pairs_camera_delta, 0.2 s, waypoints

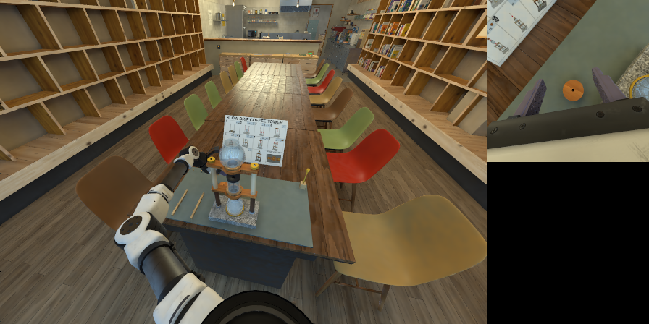R -110 41 893, 53 32 79, 61 51 -61, 76. Base. Head 10 40. Camera 1474, 0 -77 -64

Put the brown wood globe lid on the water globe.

position x=-6 y=+58 z=+50 rotation rx=+1.0 ry=+0.6 rz=-1.5 | base forward=+0 left=+0 turn_left=+0.0 | head pan=-0.2 tilt=+0.0
